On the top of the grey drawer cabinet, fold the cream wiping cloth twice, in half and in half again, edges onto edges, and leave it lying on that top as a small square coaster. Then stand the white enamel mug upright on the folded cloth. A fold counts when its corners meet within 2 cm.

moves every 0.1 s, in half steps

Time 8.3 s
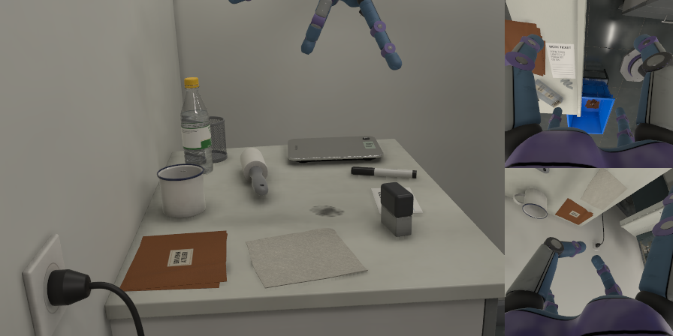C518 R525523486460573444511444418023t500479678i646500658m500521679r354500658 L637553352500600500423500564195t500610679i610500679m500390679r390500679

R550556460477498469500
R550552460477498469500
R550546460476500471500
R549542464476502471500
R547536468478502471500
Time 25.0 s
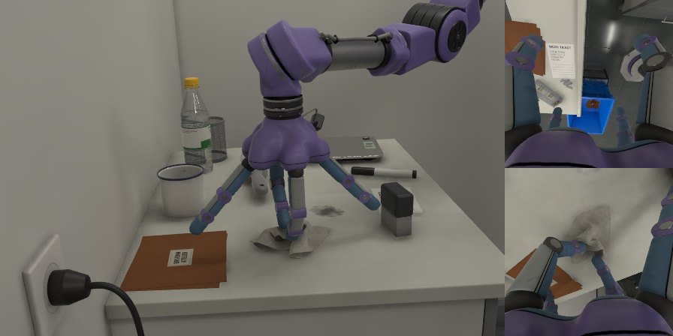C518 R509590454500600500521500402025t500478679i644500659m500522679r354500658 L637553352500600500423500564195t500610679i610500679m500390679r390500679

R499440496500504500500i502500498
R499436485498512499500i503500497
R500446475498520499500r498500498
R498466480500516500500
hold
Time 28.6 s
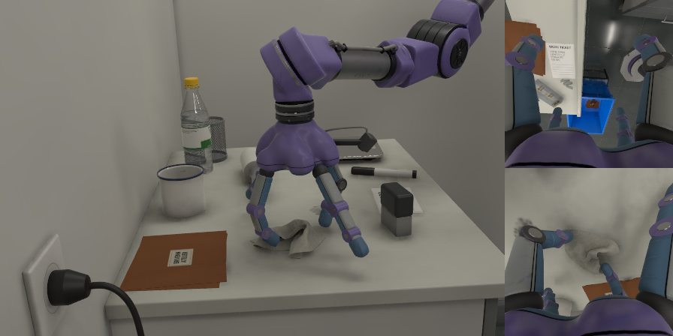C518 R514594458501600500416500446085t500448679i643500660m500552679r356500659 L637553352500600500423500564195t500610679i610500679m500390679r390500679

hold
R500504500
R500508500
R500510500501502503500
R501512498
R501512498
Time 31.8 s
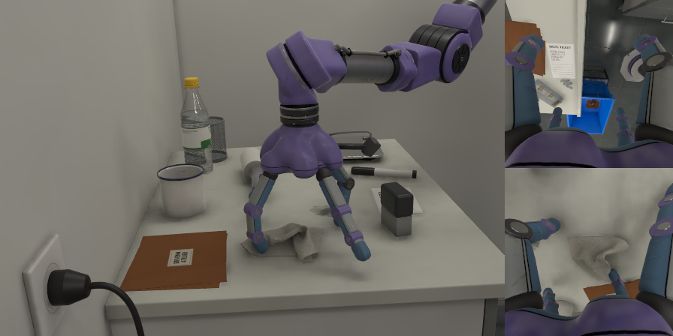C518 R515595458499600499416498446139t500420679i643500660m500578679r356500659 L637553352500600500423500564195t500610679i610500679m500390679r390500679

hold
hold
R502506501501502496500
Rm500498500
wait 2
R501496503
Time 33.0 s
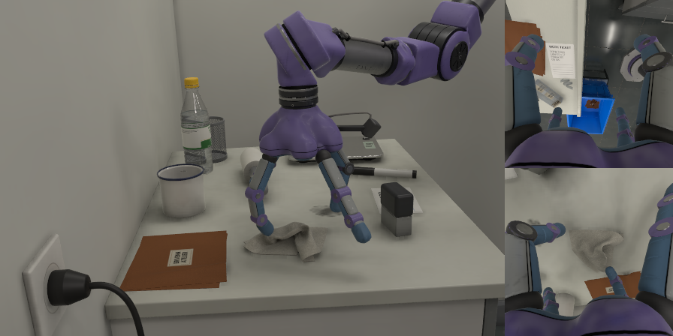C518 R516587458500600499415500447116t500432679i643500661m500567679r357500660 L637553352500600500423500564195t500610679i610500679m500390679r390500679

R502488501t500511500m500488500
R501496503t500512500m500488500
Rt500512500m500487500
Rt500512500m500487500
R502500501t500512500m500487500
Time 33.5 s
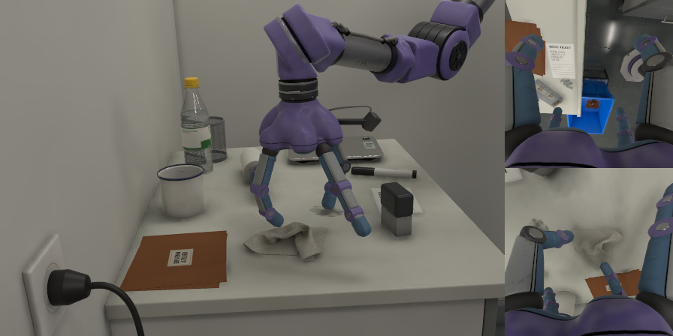C518 R516586459500600500415500447082t500449679i642500661m500550679r357500660 L637553352500600500423500564195t500610679i610500679m500390679r390500679

R501500503t500512500m500487499
Rt500512500m500487499
R501500503t500512500m500487500
R502500501503500499500t500512500m500488500
R501500503t500512500m500488500
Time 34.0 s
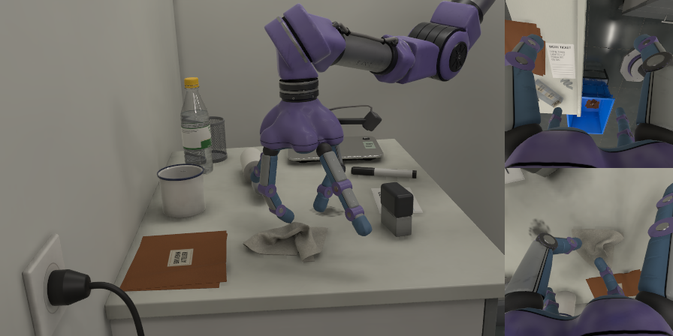C518 R516586459501600500415501447040t500470679i642500661m500529679r357500660 L637553352500600500423500564195t500610679i610500679m500390679r390500679

Rt500505500m500494500
R501500503t500505500m500495500
Rt500503499i503500497m500496498r498500498
Rt500506497i501500499m500491495r501500500
R501500503t500502499i504500496m500496498r497500497
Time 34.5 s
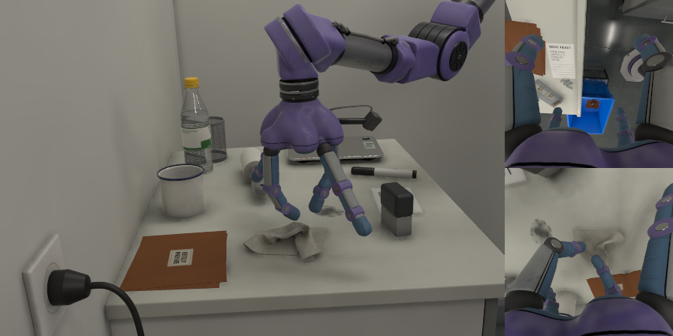C518 R516586460501600501415501447020t500480678i641500662m500518677r358500661 L637553352500600500423500564195t500610679i610500679m500390679r390500679

Rt500504498i502500498m500494497r498500498
Rt500506497i498500501m500491496r501500501
R502500501t500507497i495500504m500490495r505500504
R501500503i494500504r507500505
Rt500494504i508500494m500511506r494500495
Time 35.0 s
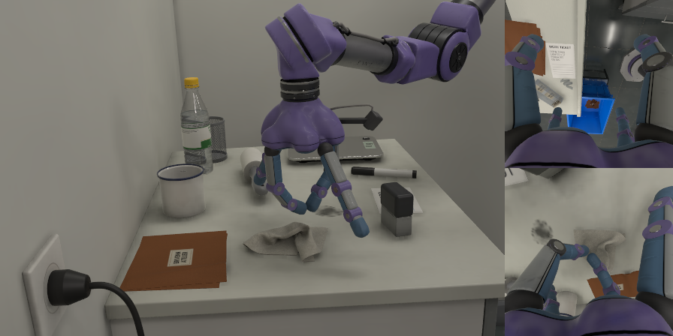C518 R517586460501600501415501447002t500487674i634500668m500508672r363500665 L637553352500600500423500564195t500610679i610500679m500390679r390500679

R501500503
Rr491500492
Rr495500495
R499500502i505500496
Ri505500496r497500497
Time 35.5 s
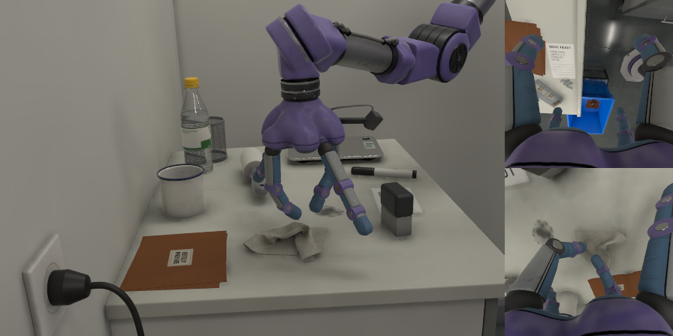C518 R517586461501600501415501447020t500480679i641500662m500520679r359500662 L637553352500600500423500564195t500610679i610500679m500390679r390500679

R501500503i505500496r497500497
Rr497500497
R502500501r497500497
Rr497500497
R501500503r497500497
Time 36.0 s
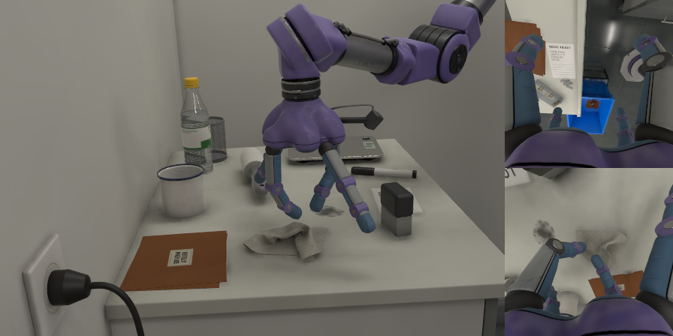C518 R517586461501600501415501447020t500480679i646500658m500520679r362500664 L637553352500600500423500564195t500610679i610500679m500390679r390500679

hold
R501500503
hold
R501500503
R501500503501500498500r494500495
hold
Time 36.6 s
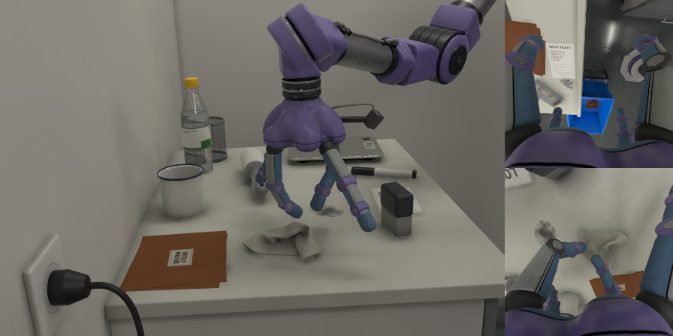C518 R518586462501600501415502447020t500480679i646500658m500520679r363500665 L637553352500600500423500564195t500610679i610500679m500390679r390500679

R501500503
Rr495500496
Rr495500496
Rr495500496
Rr496500496
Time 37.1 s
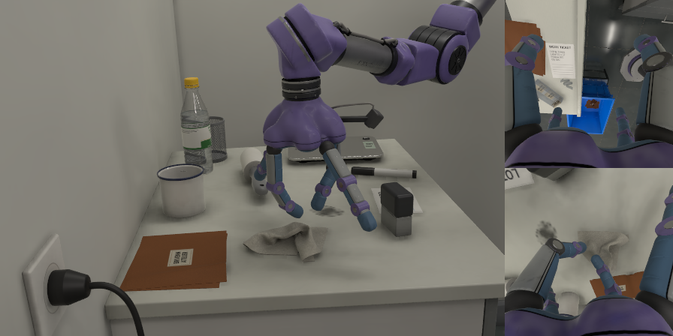C518 R518586462502600501415502447020t500480679i646500658m500520679r357500660 L637553352500600500423500564195t500610679i610500679m500390679r390500679

hold
hold
R500510500499500502500t500496500m500504500
R500520500499500504500
R500526500
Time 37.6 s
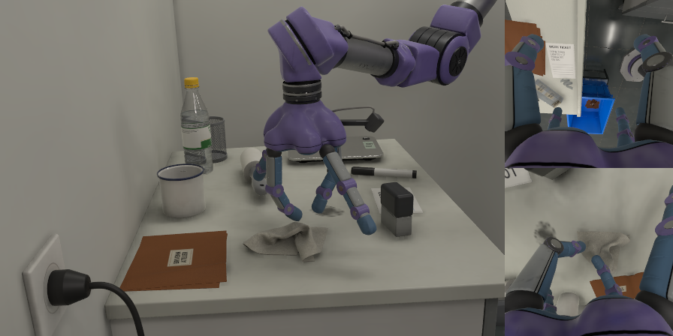C518 R518588462501600501415501447026t500477679i646500658m500522679r354500657 L637553352500600500423500564195t500610679i610500679m500390679r390500679

R501526498
R501524498
R500520500
R500512500
hold
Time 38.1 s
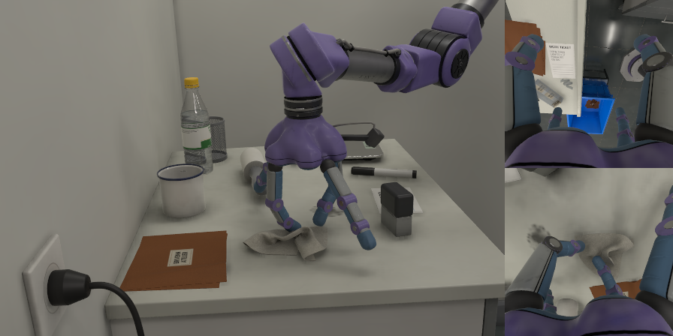C518 R518593462500600501415500447028t500476679i646500658m500524679r354500657 L637553352500600500423500564195t500610679i610500679m500390679r390500679

hold
hold
R500488500500494500500
R502476501500488500500
R510480501500478500500
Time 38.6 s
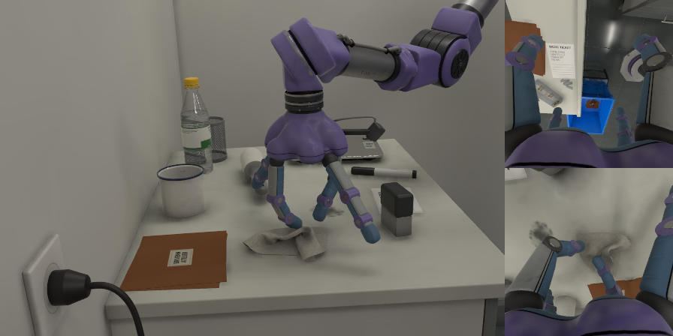C518 R518591462500600500417500444028t500476679i646500658m500524679r354500657 L637553352500600500423500564195t500610679i610500679m500390679r390500679

R518494502500472500500
R516510502500480500500
R506516500498492499500
R500520500
R500516500500500500500
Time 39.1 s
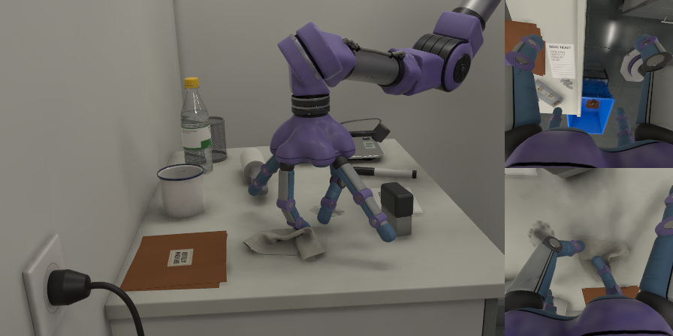C518 R520593462500600500426500433028t500476679i646500658m500524679r354500657 L637553352500600500423500564195t500610679i610500679m500390679r390500679

R500508500
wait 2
R500500500
hold
R502502501497500503500
R502504501490500509500
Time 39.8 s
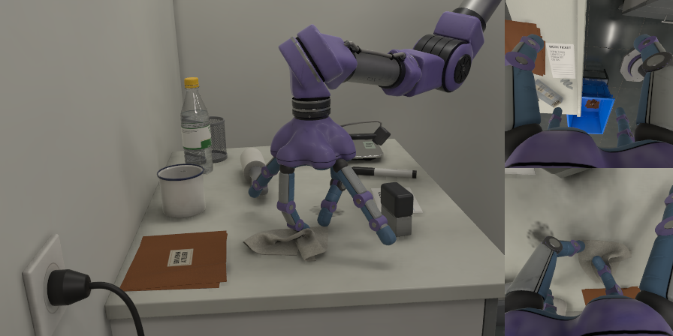C518 R521594462499600499426499433028t500476679i646500658m500524679r354500657 L637553352500600500423500564195t500610679i610500679m500390679r390500679

R504506501490500511500
R502508501
R500512500
R500500500
hold
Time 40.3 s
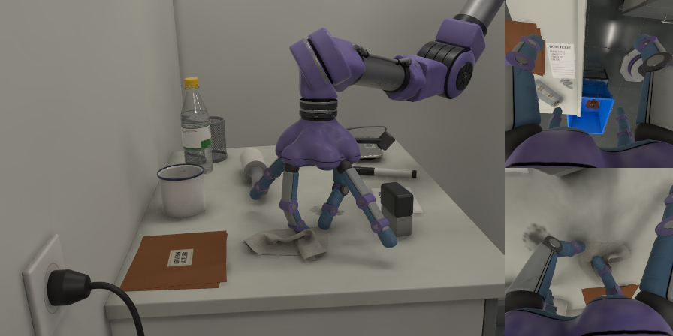C518 R521595462494600495426492433027t500477678i646500658m500524679r354500657 L637553352500600500423500564195t500610679i610500679m500390679r390500679

Rt500499501
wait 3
Rt500501500m500499500
Rt500505500m500495500
R500502500499500502500
R500504500t500505500m500495500
Rt500505500m500495500
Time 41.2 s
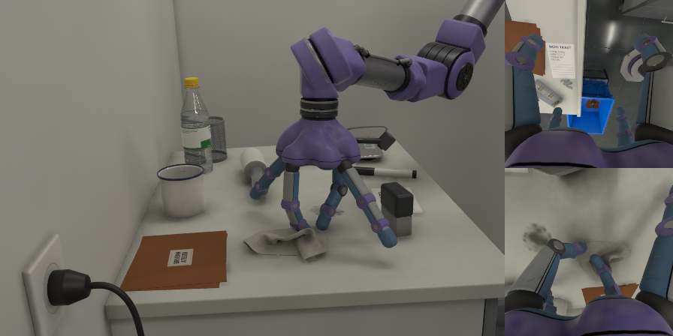C518 R521595462493600494426491433018t500482679i646500658m500519679r354500657 L637553352500600500423500564195t500610679i610500679m500390679r390500679

R499504497t500504500m500495500
Rt500504501m500494500
R500504500t500504501m500494500
Rt500504500m500494499
Rt500505500m500494499
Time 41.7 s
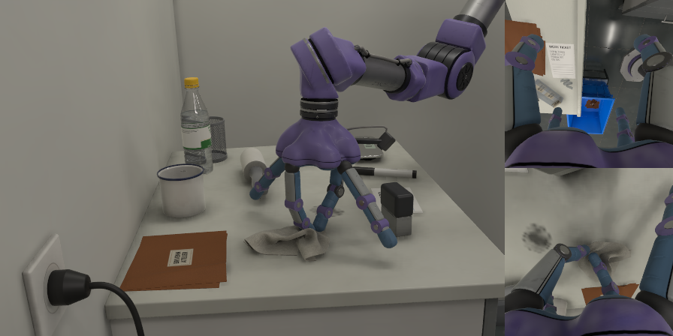C518 R521595462493600494426491433004t500489679i646500658m500512680r354500657 L637553352500600500423500564195t500610679i610500679m500390679r390500679

Rt500505500m500494500
Rm500493501
Rt500507501m500491500
Rt500506498m500492496r500500501
R500508500t500510494i496500504m500485493r505500504
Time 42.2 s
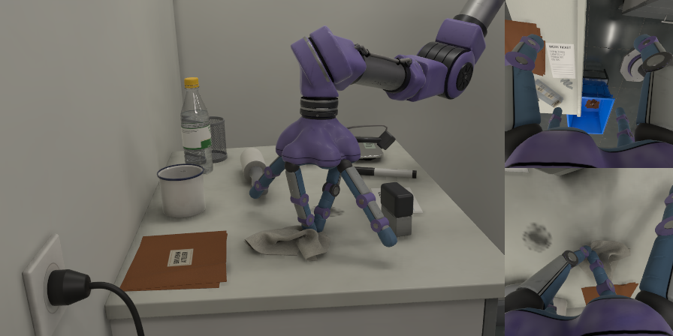C518 R521594462493600494426491433000t500494682i646500658m500508683r354500657 L637553352500600500423500564195t500610679i610500679m500390679r390500679

R500508500t500513491i493500506m500478489r507500506
R502504501t500514492i492500506m500478489r511500509
Ri492500506r507500505
R500506500i492500506r505500503
Ri492500505m500479489r502500501
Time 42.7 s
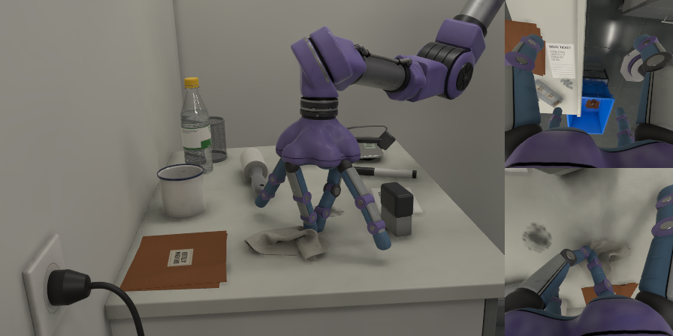C518 R521594462493600494426491433000t500493681i635500666m500506682r371500671 L637553352500600500423500564195t500610679i610500679m500390679r390500679

Ri492500505r499500499
R500504500i492500505
Ri492500505r496500497
R500506500i491500505
hold
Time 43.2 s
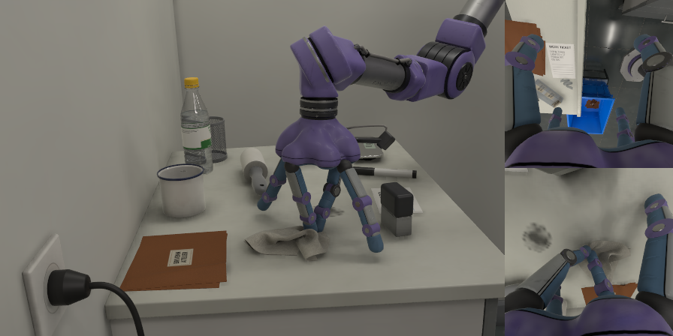C518 R521594462493600494426491433000t500493681i622500674m500506682r377500675 L637553352500600500423500564195t500610679i610500679m500390679r390500679

Ri495500502
R500504500i496500501
Ri497500501r494500496
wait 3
R500506500
hold
hold
R499492497
R497478497
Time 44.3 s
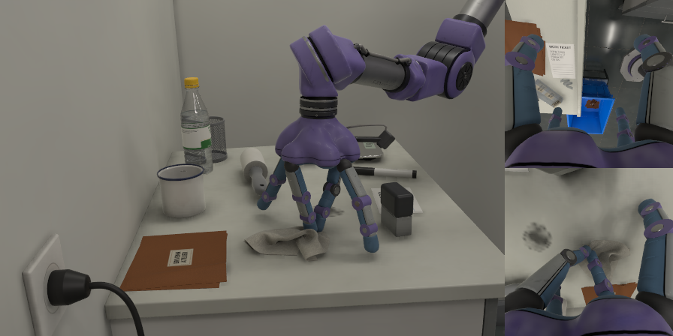C518 R520593462493600494426491433000t500493681i616500677m500506682r376500674 L637553352500600500423500564195t500610679i610500679m500390679r390500679

R494466494
R493466495
R493466495
R496468494
R497478497
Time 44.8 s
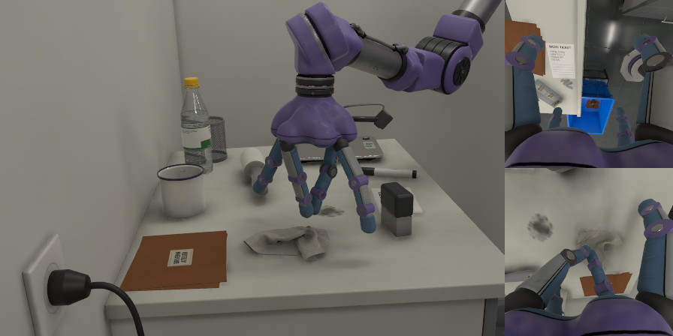C518 R519585461493600494426491433000t500493681i616500677m500506682r376500674 L637553352500600500423500564195t500610679i610500679m500390679r390500679

Rt500502498i508500496m500499498r490500493
Ri517500491m500500497r485500489
Ri521500488r483500488
Rt500501499i518500488r484500488
Rt500501499i512500491m500496497r488500490
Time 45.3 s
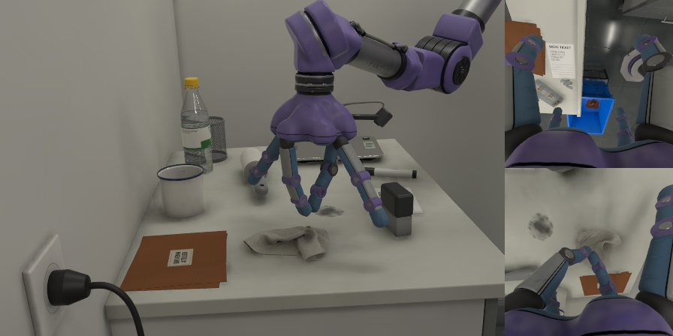C518 R519584461493600494426491433000t500493680i639500664m500510681r360500663 L637553352500600500423500564195t500610679i610500679m500390679r390500679

Rt500502499i507500494m500494497r493500494
Rm500494497
Rt500502499
Rt500501499m500495497
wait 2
Rt500502499i500500501m500494497r499500499
Ri499500501r500500499
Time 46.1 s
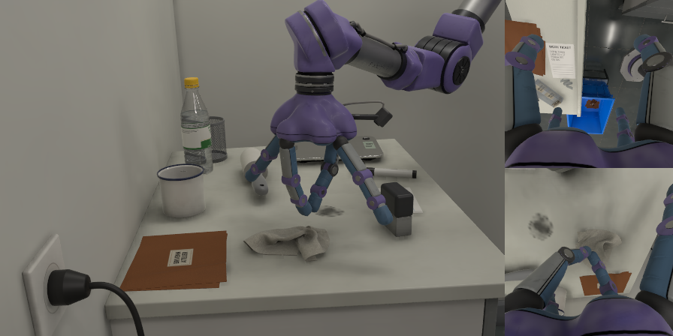C518 R519584461493600494426491433000t500493679i644500659m500510681r357500660 L637553352500600500423500564195t500610679i610500679m500390679r390500679

Ri498500502r501500500
Ri498500502r499500499
Rm500495497
hold
Ri501500499
Rm500494497
Rt500502498i501500499r498500498
Ri499500501
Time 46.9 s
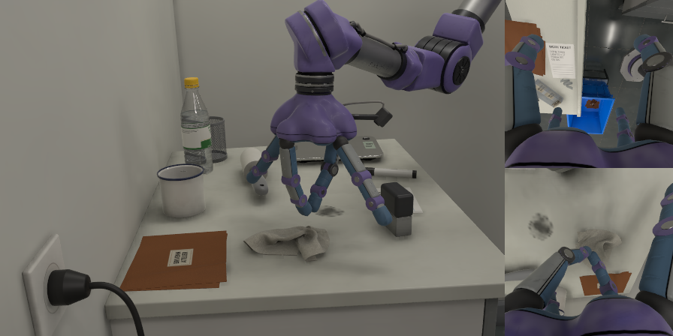C518 R519584461493600494426491433000t500494679i643500660m500510681r360500663 L637553352500600500423500564195t500610679i610500679m500390679r390500679

Ri498500502m500494496
Rm500493496r498500498
Rr497500497
R499502502501512498500t500498499m500498497r495500496
R496502505501524496500t500489501i503500498m500508499r495500496
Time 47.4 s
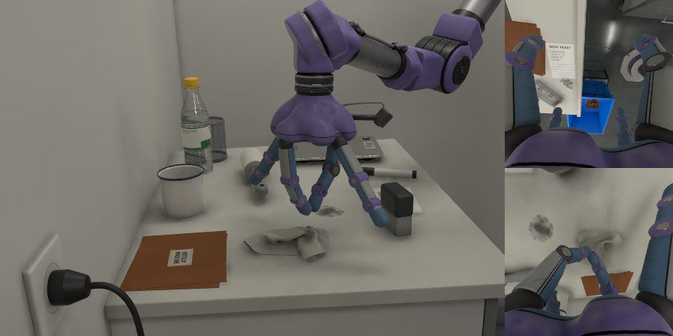C518 R519585461494600495423492437000t500492678i641500662m500509679r361500664 L637553352500600500423500564195t500610679i610500679m500390679r390500679

R495504507501532496500t500484500i505500496m500517499r495500496
R495504507501534496500t500483501m500517501r495500495
R497504508501534496500t500490500i503500497r495500496
R495504509501534496500
R495504509501534496500m500501500
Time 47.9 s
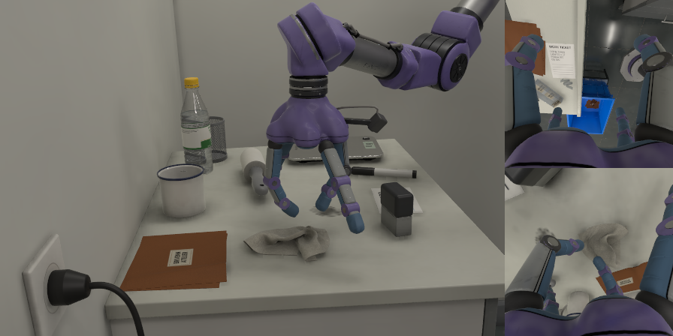C518 R518586463496600498407496464033t500474679i645500658m500526679r357500660 L637553352500600500423500564195t500610679i610500679m500390679r390500679

R495504509501534496500r496500496
R497504508501534496500t500501500
R497504508501532496500m500499500
R495504507501532496500r496500496
R495504507501532496500r497500497
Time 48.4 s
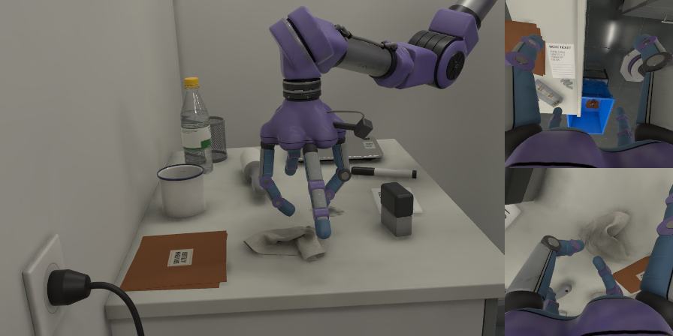C518 R517587465499600499400499493032t500474679i646500658m500525679r357500660 L637553352500600500423500564195t500610679i610500679m500390679r390500679

R498512506501522496500
R499522502501510498500
R500526500r497500497
R500522500
R500514500
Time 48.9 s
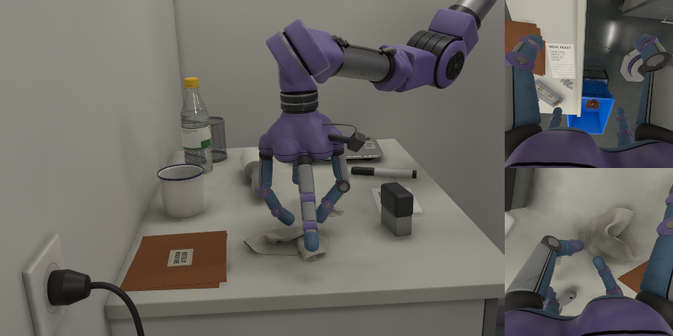C518 R517592466501600500400501500031t500474679i646500658m500525679r359500662 L637553352500600500423500564195t500610679i610500679m500390679r390500679

Rr497500497
hold
Rr497500497
Rr497500497
R501502498r497500497
R501506498r497500497
R501510498r496500497
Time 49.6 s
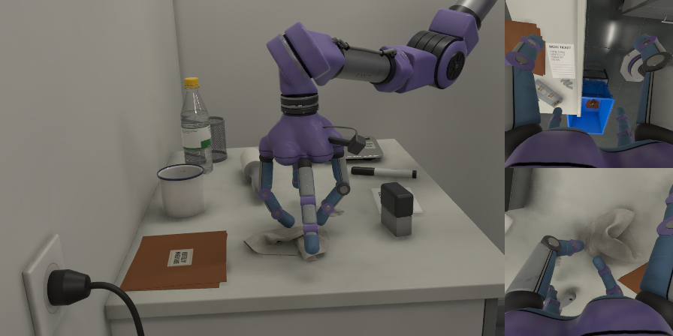C518 R517593465501600500400501500031t500474679i646500658m500525679r362500665 L637553352500600500423500564195t500610679i610500679m500390679r390500679

R500512500
R500512500
R500512500499500502500r495500496
R500512500r495500496
R502514501r496500496
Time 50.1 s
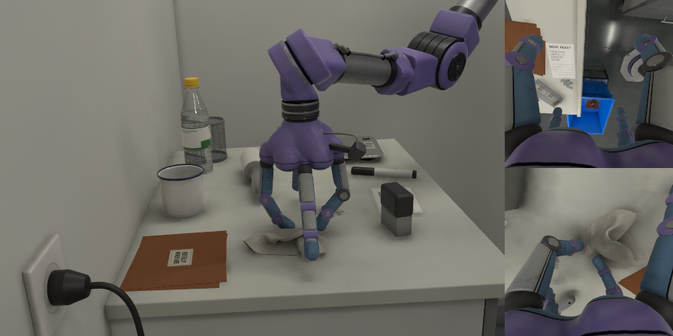C518 R516595465500600500400500500030t500475679i646500658m500524679r357500661 L637553352500600500423500564195t500610679i610500679m500390679r390500679

R500500500
Rm501502501r497500497
Rr497500497
Rm500501500
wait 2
Rr497500497
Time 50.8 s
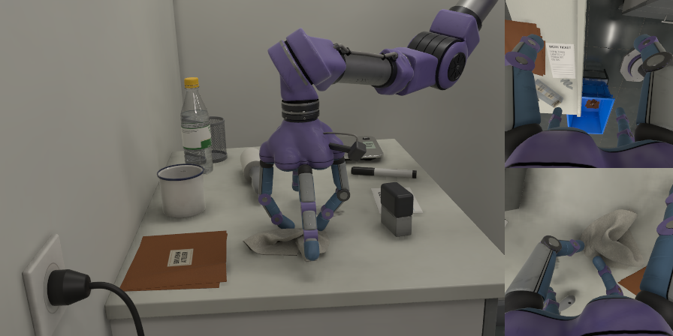C518 R517595465500600500400500500031t500475679i646500658m500525679r358500661 L637553352500600500423500564195t500610679i610500679m500390679r390500679

R502502501503500499500m500501501
R502504501
Rr497500497
R500504500t500504500m500496500r495500495
hold
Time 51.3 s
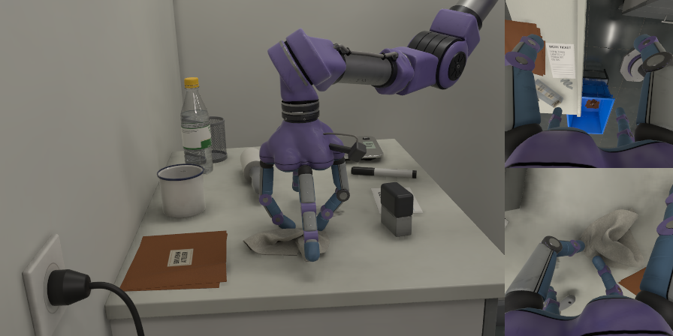C518 R517595465500600501400500500029t500476679i646500658m500524679r360500663 L637553352500600500423500564195t500610679i610500679m500390679r390500679

Rt500504500m500496500
Rt500504500m500496500
R500504500t500504501m500496501
Rt500504501m500496501
Rt500504500m500496500
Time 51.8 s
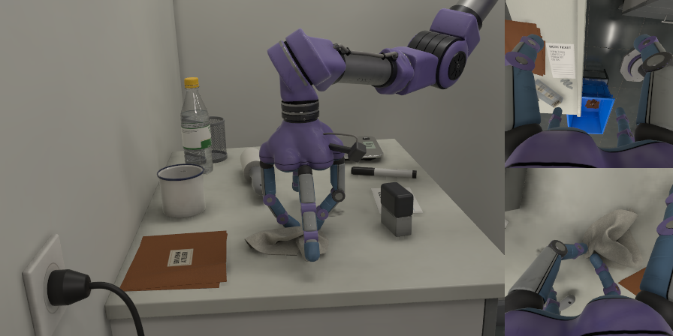C518 R517595465500600501400500500012t500484679i646500658m500515679r360500663 L637553352500600500423500564195t500610679i610500679m500390679r390500679

Rt500505500m500496500
Rt500505500m500496500
Rt500504501m500496501
Rt500505500m500496500
Rt500505500m500495500
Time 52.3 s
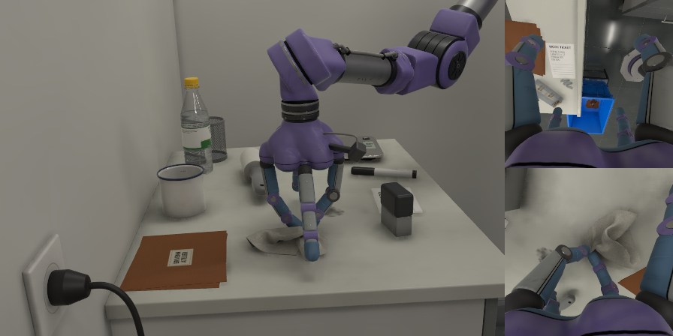C518 R517595465500600501400500500000t500491680i646500658m500510679r360500663 L637553352500600500423500564195t500610679i610500679m500390679r390500679

Rt500506500m500494501
Rt500505497i499500501m500494497r495500495
R502506501t500511494i494500505m500486492r498500498
R502506501t500517491i492500506m500480489r502500502
Ri492500506m500480489r505500504
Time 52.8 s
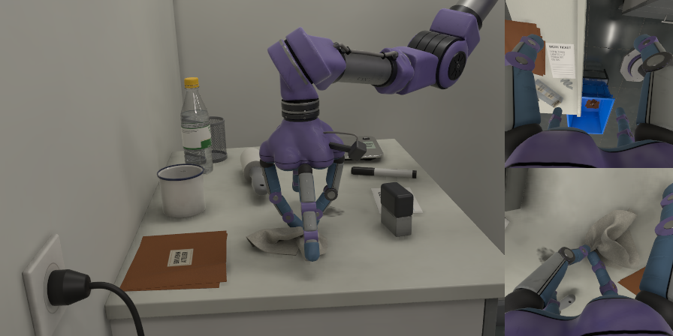C518 R517594465500600501400500500000t500491681i641500662m500509680r362500664 L637553352500600500423500564195t500610679i610500679m500390679r390500679

Ri492500506r506500504
Ri492500505r506500504
R499504502i492500505r506500504
Ri492500505r508500505
Ri492500505
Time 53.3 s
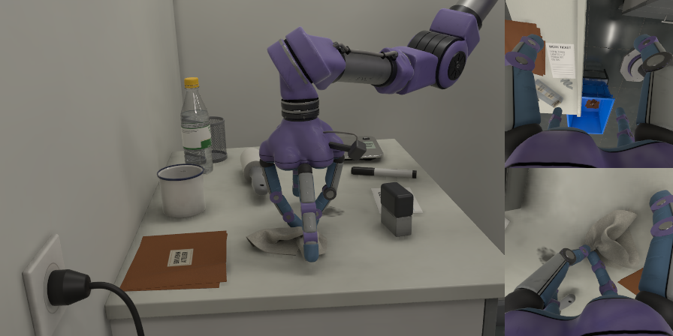C518 R517594465500600501400500500000t500491681i628500671m500509681r373500672 L637553352500600500423500564195t500610679i610500679m500390679r390500679

Ri492500504r505500503
Ri492500504r504500502
Ri493500504
Rr503500501
Ri496500502r503500501
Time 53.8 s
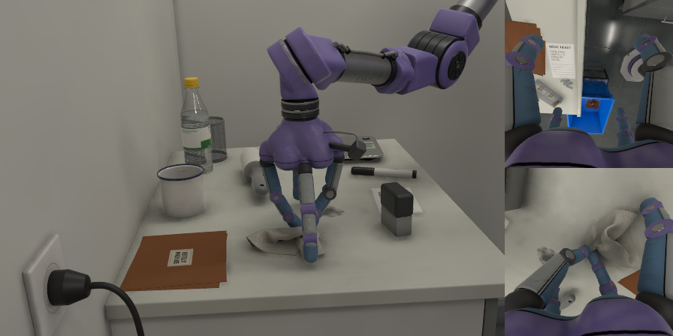C518 R517594465500600501400500500000t500491681i617500676m500509681r380500675 L637553352500600500423500564195t500610679i610500679m500390679r390500679

Rr503500501
R500506500r504500502
Rr504500502
R502504501r503500501
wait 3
R499498502
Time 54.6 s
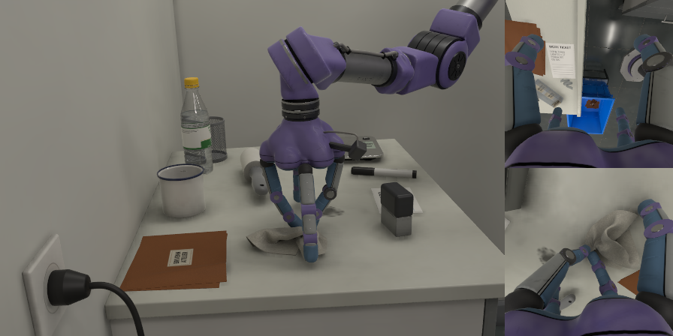C518 R517594465500600501400500500000t500491681i615500677m500509681r385500677 L637553352500600500423500564195t500610679i610500679m500390679r390500679

R500490500498500499500
R499478497
R499468496
R498462493
R499458491
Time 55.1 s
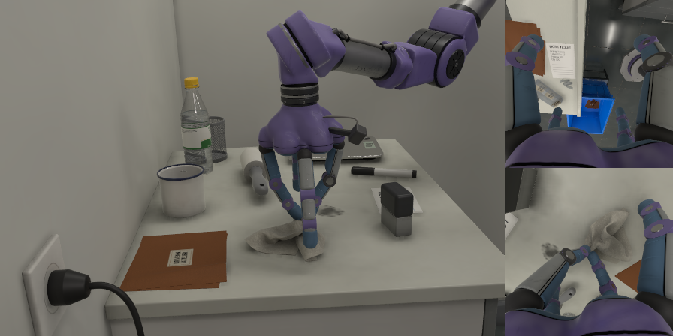C518 R516587464500600500400500500000t500491681i615500677m500509681r385500677 L637553352500600500423500564195t500610679i610500679m500390679r390500679

R498456487
R498460487
R499474491
hold
hold
hold
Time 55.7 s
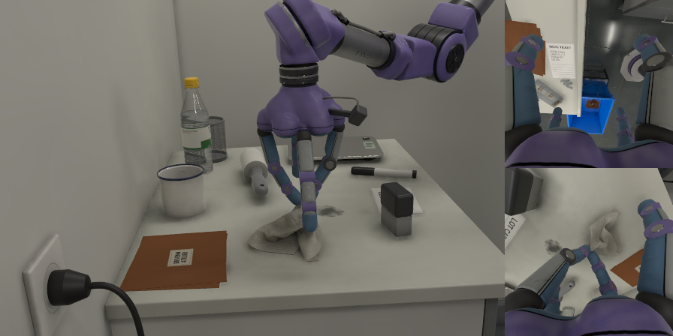C518 R516581462500600500400500500000t500491681i615500677m500509681r385500677 L637553352500600500423500564195t500610679i610500679m500390679r390500679

R498472495499500504500
R495444490496500505500
R495428485494500506500
R494432487495500507500
R494434487495500507500
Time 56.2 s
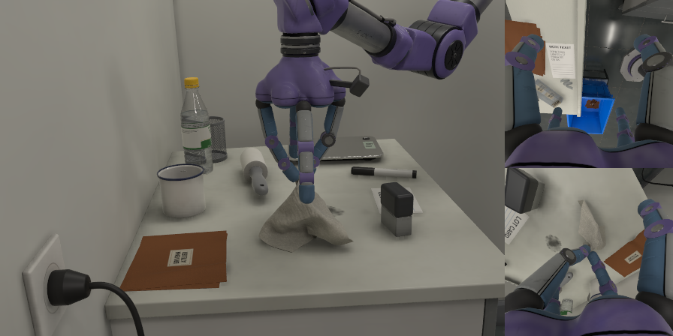C518 R515568460496600496400496500000t500491681i615500677m500509681r385500677 L637553352500600500423500564195t500610679i610500679m500390679r390500679

R495432485495500507500
R494432487495500507500
R496432486494500506500
R496432488494500506500
R496436488495500507500
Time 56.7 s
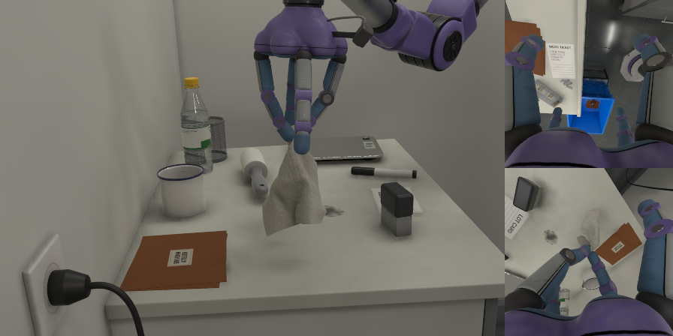C518 R514550456489599491401489501000t500491681i615500677m500509681r385500677 L637553352500600500423500564195t500610679i610500679m500390679r390500679

R496460492
hold
hold
hold
hold
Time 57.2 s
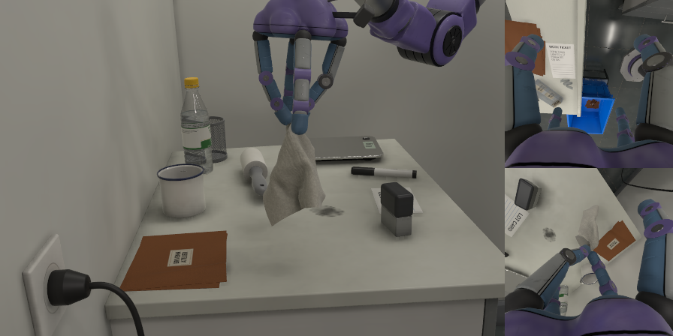C518 R513545455488599490401488501000t500492681i615500677m500509681r385500677 L637553352500600500423500564195t500610679i610500679m500390679r390500679

hold
hold
hold
hold
hold
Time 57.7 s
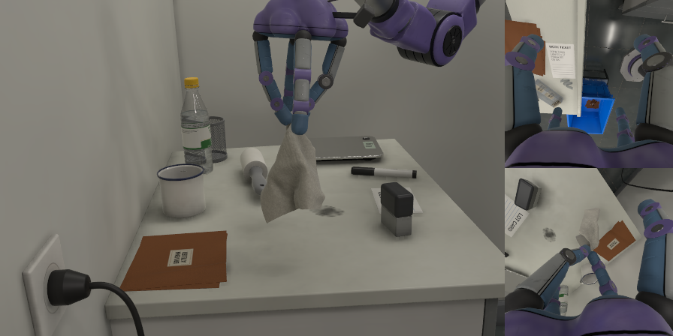C518 R513545455488599490401488501000t500492681i615500677m500509681r385500677 L637553352500600500423500564195t500610679i610500679m500390679r390500679

hold
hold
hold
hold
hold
